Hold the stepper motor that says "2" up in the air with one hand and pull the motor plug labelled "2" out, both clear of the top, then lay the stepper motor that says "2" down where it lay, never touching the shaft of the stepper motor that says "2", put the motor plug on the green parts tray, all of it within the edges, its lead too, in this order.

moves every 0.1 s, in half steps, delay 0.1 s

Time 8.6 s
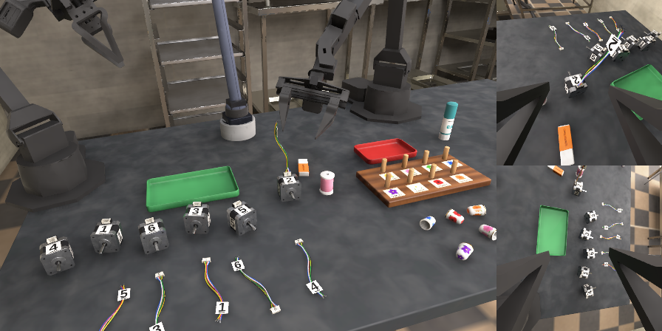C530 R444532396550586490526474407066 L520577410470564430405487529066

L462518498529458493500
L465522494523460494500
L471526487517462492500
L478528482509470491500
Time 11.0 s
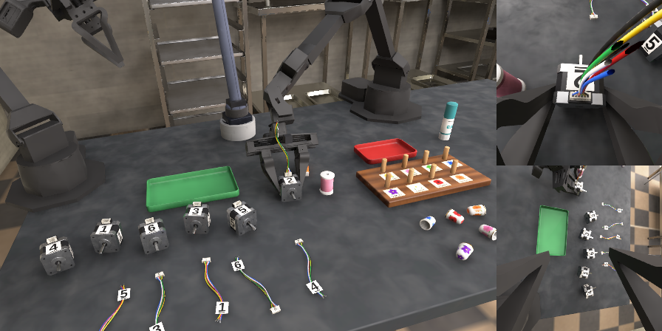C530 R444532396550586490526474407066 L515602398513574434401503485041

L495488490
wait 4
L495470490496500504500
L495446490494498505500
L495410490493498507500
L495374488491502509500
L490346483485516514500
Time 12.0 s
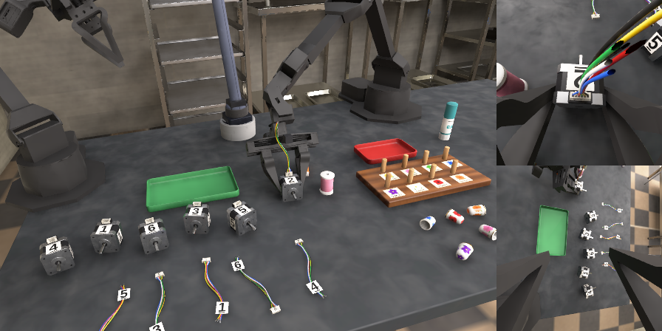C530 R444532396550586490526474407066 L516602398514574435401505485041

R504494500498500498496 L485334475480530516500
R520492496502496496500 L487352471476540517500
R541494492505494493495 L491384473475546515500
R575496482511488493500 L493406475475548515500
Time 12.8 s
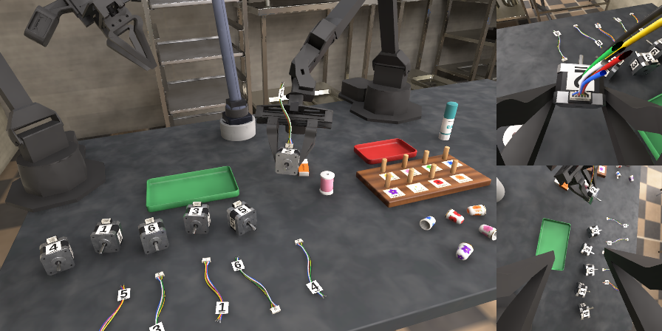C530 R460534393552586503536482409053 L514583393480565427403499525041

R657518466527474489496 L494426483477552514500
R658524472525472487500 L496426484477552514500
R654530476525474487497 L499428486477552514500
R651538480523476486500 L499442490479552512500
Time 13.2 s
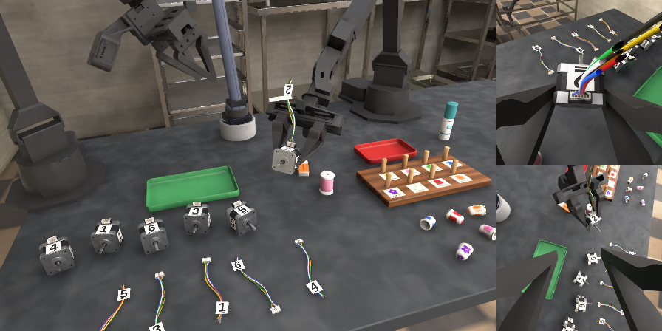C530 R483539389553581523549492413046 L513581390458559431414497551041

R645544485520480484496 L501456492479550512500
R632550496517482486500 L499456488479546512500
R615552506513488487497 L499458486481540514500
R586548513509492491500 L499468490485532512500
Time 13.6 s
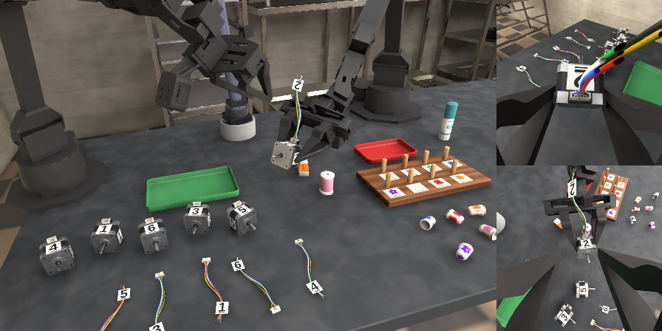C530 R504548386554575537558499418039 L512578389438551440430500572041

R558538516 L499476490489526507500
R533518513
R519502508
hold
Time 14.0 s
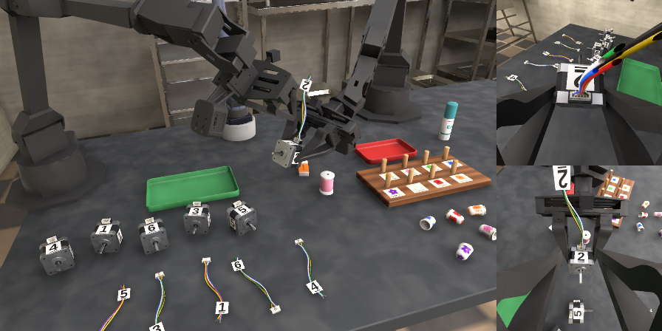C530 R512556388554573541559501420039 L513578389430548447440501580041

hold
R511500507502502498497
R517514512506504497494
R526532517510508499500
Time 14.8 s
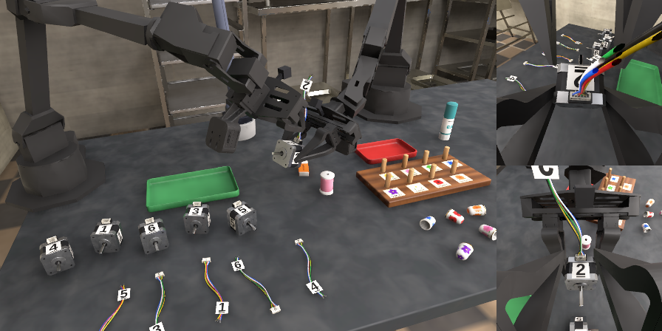C530 R518563391557571542556505417029 L513578389429548448441501581041

R515520512
hold
R507502505502502498500
hold
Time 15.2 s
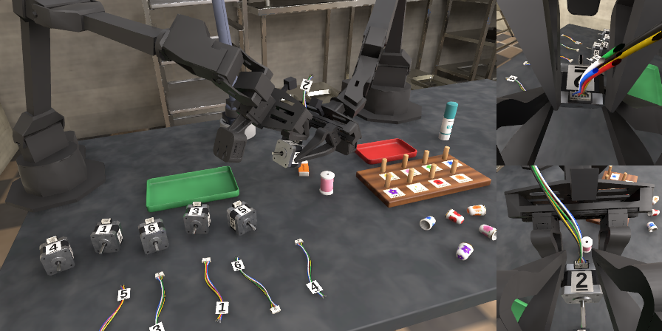C530 R520567393558570542554506416029 L513578389429547448441501581041

hold
R502496502500502500500
R502496498498502500500
hold
hold
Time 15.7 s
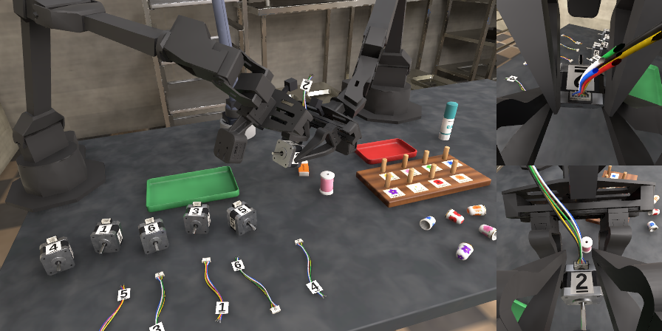C530 R520568393558570542553507416029 L513578389429547448441501581041

R502492500
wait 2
R504488502500502496500
R506486503501502494500
R506486503
hold
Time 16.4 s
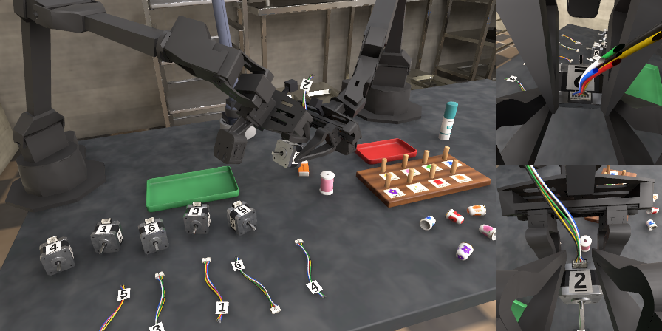C530 R520568392558570541553506415029 L513578389429547448441501581041

hold
hold
R502490502500500498472
hold
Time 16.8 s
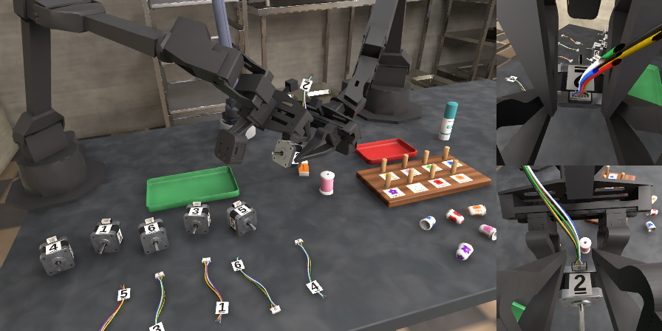C530 R520568393559569542552506415029 L513578389429547447441501581041

hold
hold
hold
hold
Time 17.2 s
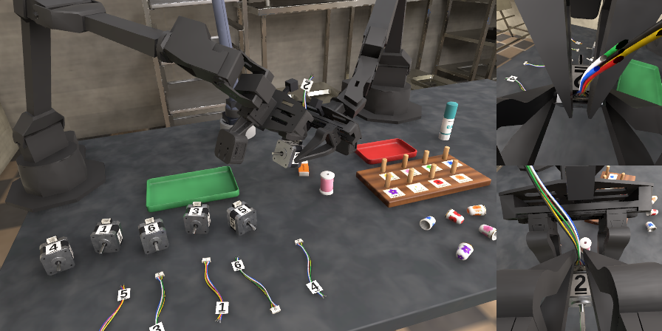C530 R520568393559569542552506415009 L513578389429547448441501581041

hold
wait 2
R504478504 L489478493
R507468505500498496500 L485482493495502507500
R509456507 L483488494
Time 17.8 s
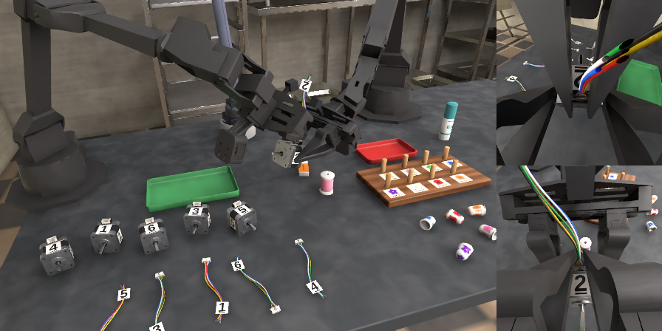C530 R520568393559570542552507415009 L513578389429547448441501581041

R513444511499498492500 L483494494
R515436512 L485496493
R518428514499500488500 L485498495498502502500
R518430516
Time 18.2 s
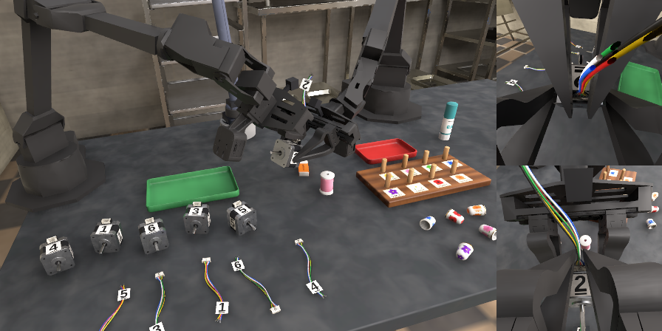C530 R520567392557571541552508415009 L512578388428545447441501581041

hold
R509446509
hold
hold
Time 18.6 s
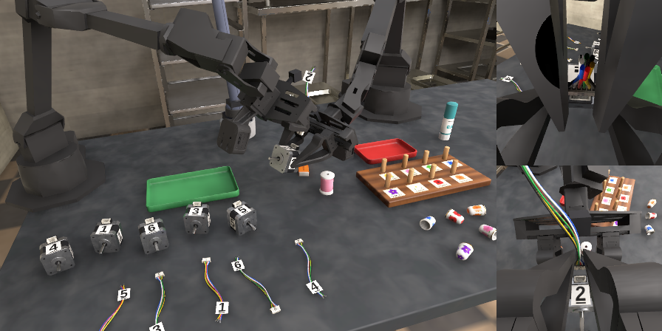C530 R522564394558570542553507415009 L511581389428547448442501581041

hold
R489450495
R474444487497498490500 L493474495
R455438474489492489500 L494464497496494504500
R440434468481484488500 L496454498498488504500
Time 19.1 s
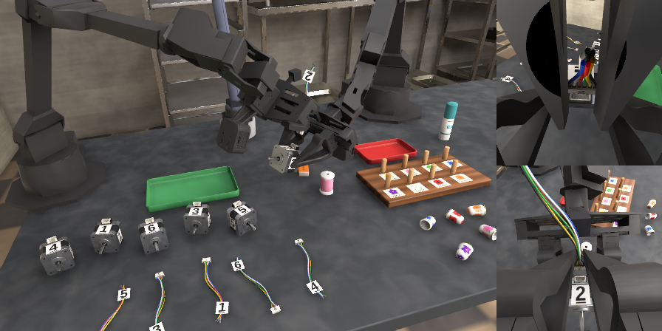C530 R521564393558570542553508416009 L511581389428547448442501581041

R443436476472476485500 L496448500500478502500
R450444487468470483500 L496440504502470502500
R462450500466468481500 L496432504502462502500
R471456507464466482500 L494428505504458502500
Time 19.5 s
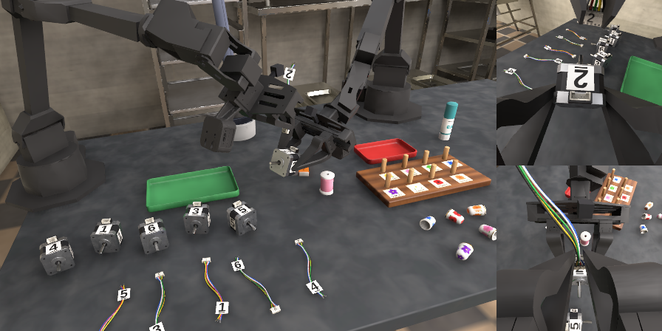C530 R514561389555572541562497422009 L511582388435550444434499575041

R477458510462466482500 L497434506506454501500
R479460512462464482500 L497444508506454501500
R481460512462464482500 L497458510506454499500
R483458512462466482500 L494460505504454500500
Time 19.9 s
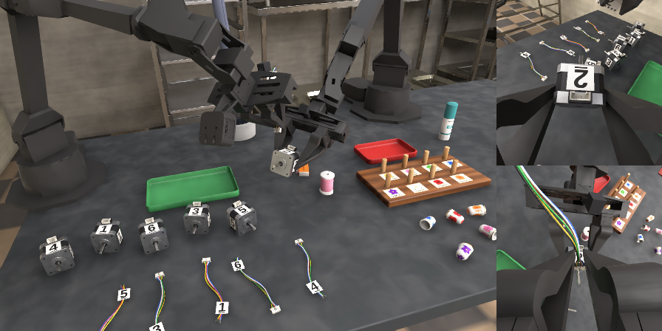C530 R510561390552576538575480437009 L512583390452558435418497558041

R483458512462466482500 L495468507504456498500
R483460512462464482500 L497476508506454497500
R483460510462464482500 L497484510508454497500
R483460510462464482500 L497490514510454497500
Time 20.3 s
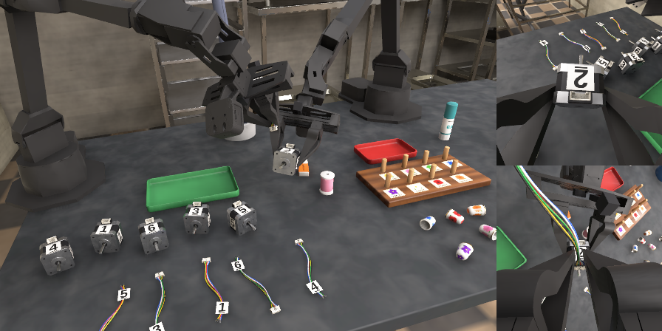C530 R508560391550580534584466457009 L513583391471563428407498536041

R485460510462464482500 L498490516512454497500
R485460512462464482500 L500492516510452497500
R485462512464464482500 L500500518510452497500
R485462510464464482500 L500514518510454497500
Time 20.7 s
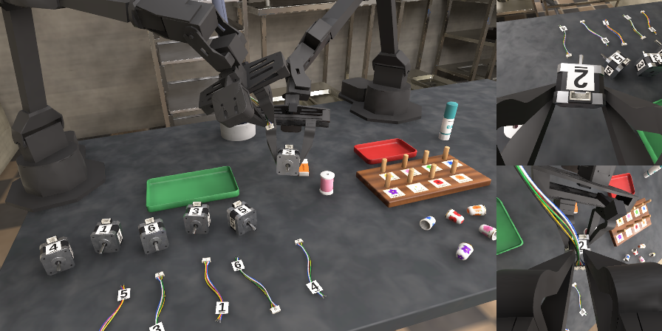C530 R506560391548583529588456481009 L514585394492569428401500511041

R485462510464464482500 L497536514508462497500
R485462508464464484500 L497556508504472498500
R485462510466468483500 L494560503
R487462509468472485500 L494550499
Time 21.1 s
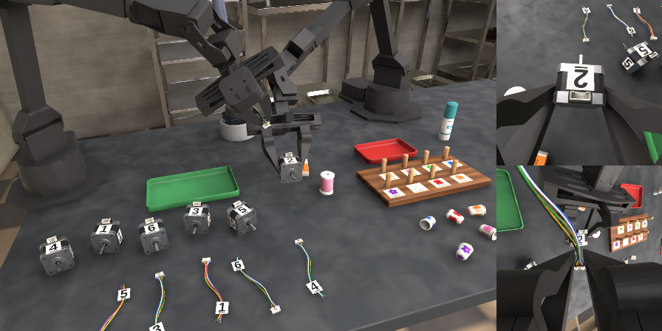C530 R504560392547585524586450507009 L516592397510573433401503488041

R489462509474478487500 L491532495
R491462507481482488500 L491520495
R494464505487488489500 L494510497
hold
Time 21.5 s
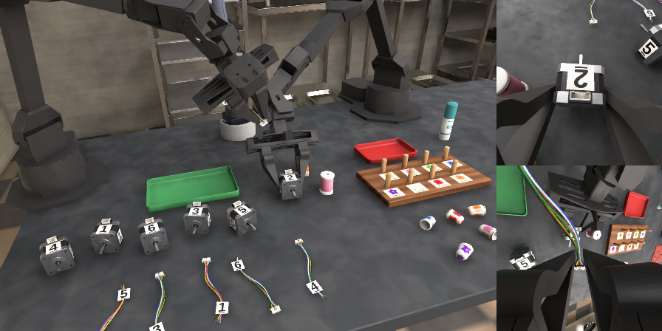C530 R503560393547586520583450525009 L516601397513573433401503485041

R496464504
hold
L493474495496500504500
hold
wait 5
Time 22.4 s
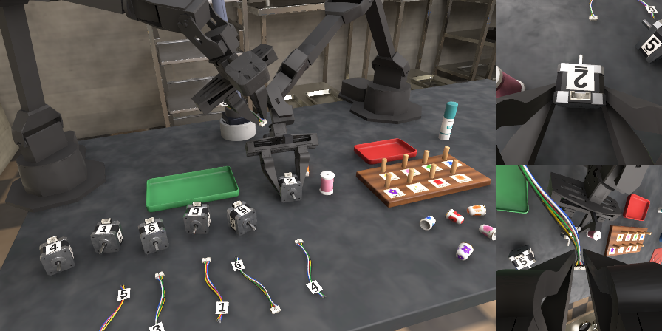C530 R503560393546586519582450528009 L515602397513573433401503485041

hold
L493474495496500504521
hold
hold
hold
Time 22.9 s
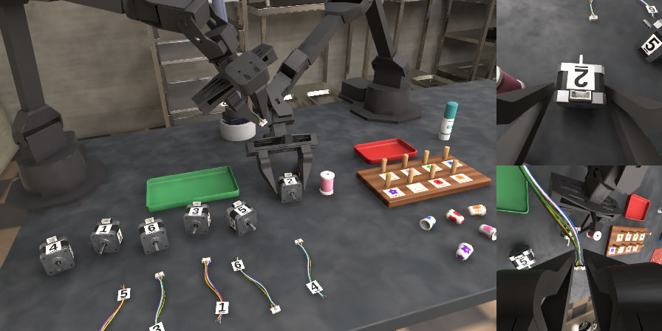C530 R503560393546586519582450528009 L515602397513573433401503485059

hold
R494466505493496491500 L494468497
R491470509489490489500 L494460499
R485478514485482490500 L493438509497502506500
R480488518479474488500 L492410523499502508500
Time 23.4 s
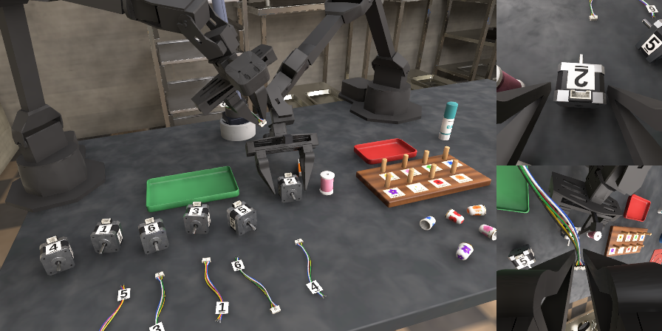C530 R502561393546587519581450530009 L516602398513574433401503485062

R474496523475466489500 L498376540499504512500
R470504525471462489500 L513352551499502512503
R468506525469458489500 L532352553
R467508528469458489500 L549366547493498507500
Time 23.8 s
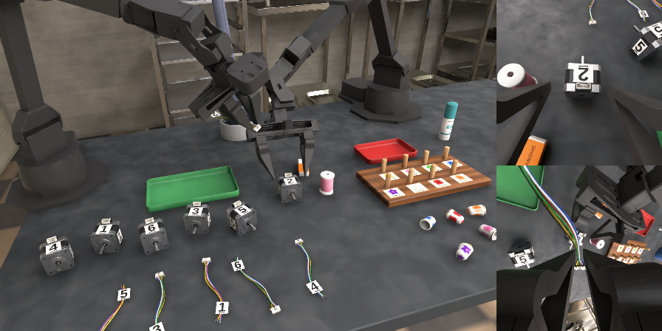C530 R499565396545588517574453548009 L516594402511575435401503486065

R467508528469456489500 L554390535490496503500
R467510528469458487500 L551412525
R467512528469456487500 L538432514490498503500
R467512528469458487500 L523446508
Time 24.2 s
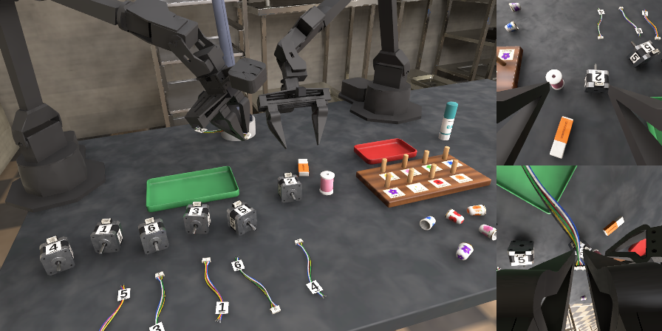C530 R494571400543589514559461571009 L523581409512575435401503485065

R464512526469456489500 L512454501492498505500
R466514526469458489500
R466514526469456489500
R466514526469456487500
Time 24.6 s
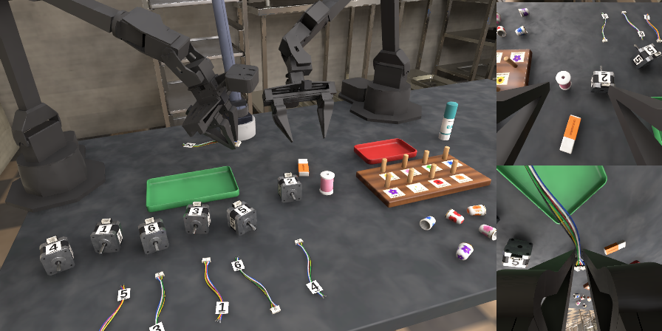C530 R488577404542590510539472588009 L526579410513574434401504484065

R466516526469456487500
R466516526469456487500
R470516525471460489500
R472512523473462489500
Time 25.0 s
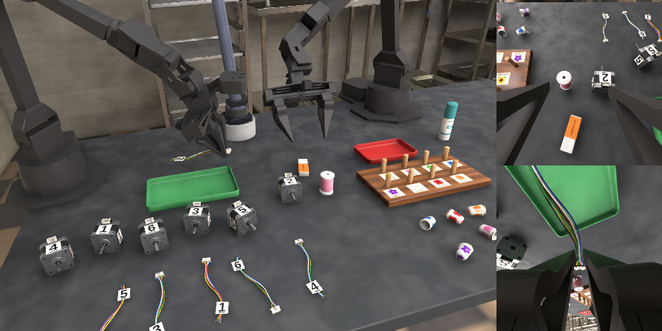C530 R483584408543590506516486598009 L526579410513574434401504484065

R478506518477468488500
R484500516481474490500
R489494511
R495488507493490493500
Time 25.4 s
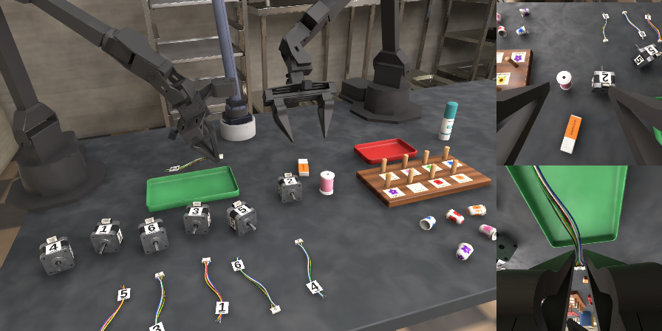C530 R479588411544590503497498600009 L526579410513574434401504484065

hold
hold
hold
R502490502499500494500
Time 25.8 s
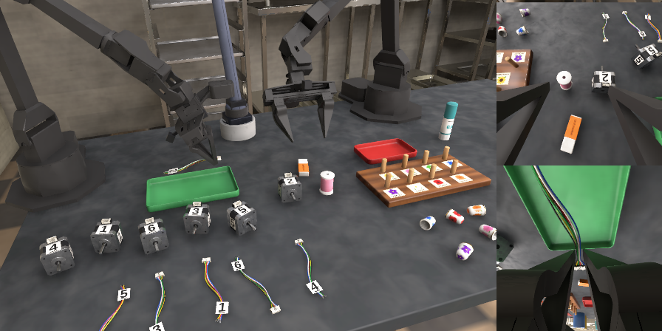C530 R478590411544590503493500600009 L526579410513574434401504484065

R500506502502500496500
R500526500502500498500
R498546498
R496556496500502500500
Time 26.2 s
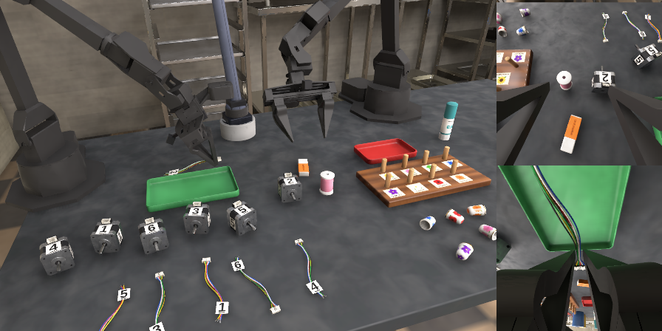C530 R478592412545589504493500600009 L526579410513574434401504484065

R496554496
R498542496
R500530498500502500514
R500518498
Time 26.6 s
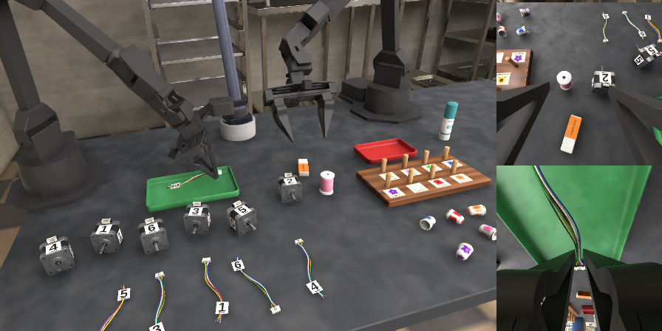C530 R477599411545589503493500600010 L526579410513574434401504484065

hold
hold
R500500500
R504486498498498496500
R506470497497498494500
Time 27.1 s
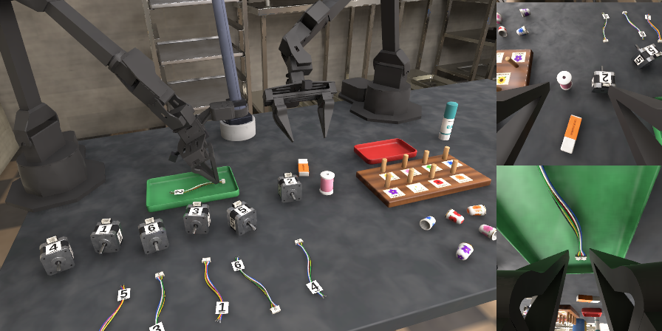C530 R477601411544590503494499600023 L526579410513574434401504484065

R506442497
R502412496499500492540
R495380494499502490540
R487364493499502490537
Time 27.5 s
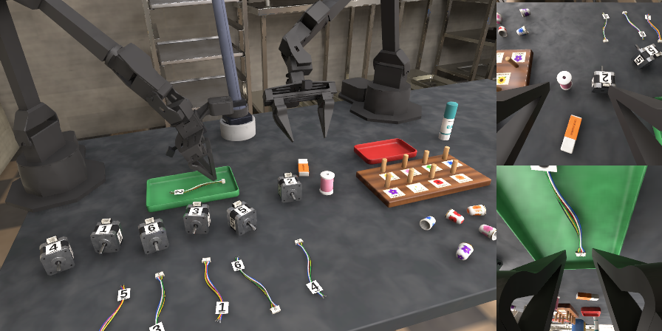C530 R476597411543590503493499600034 L526579410513574434401504484065

R481366494
R479376494497500490500
R483398494
R487418495
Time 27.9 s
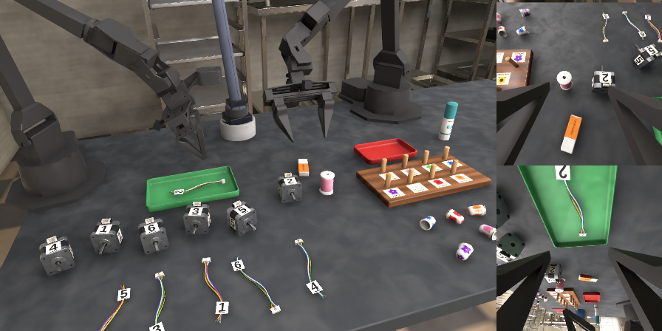C530 R472581411543590503494500600066 L526579410513574434401504484065

R495438494
L500462498
hold
hold
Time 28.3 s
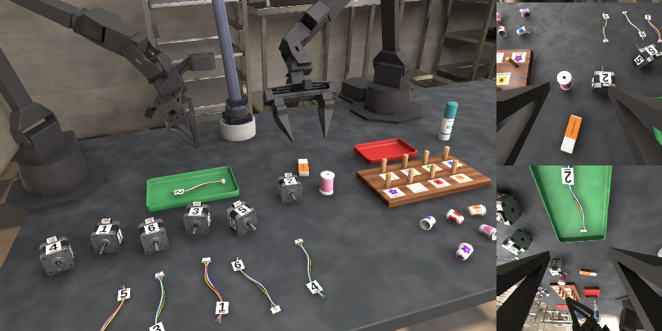C530 R470576411544590503493500600066 L526579410513574434401504484065

hold
hold
hold
hold
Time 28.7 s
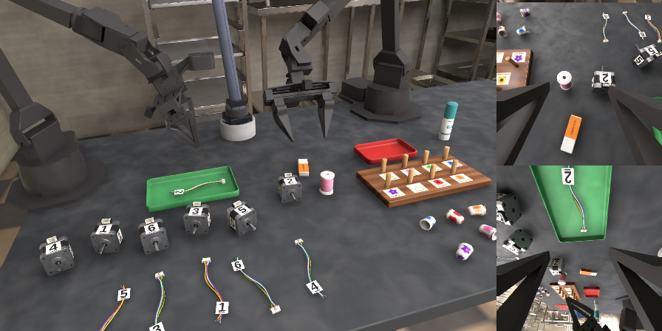C530 R470576411544590503493500600066 L526579410513574434401504484065

hold
R508472497
hold
hold
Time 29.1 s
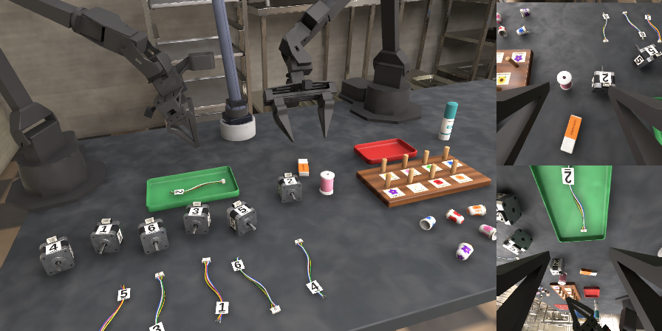C530 R470576411544590503493500600066 L526579410513574434401504484065

done
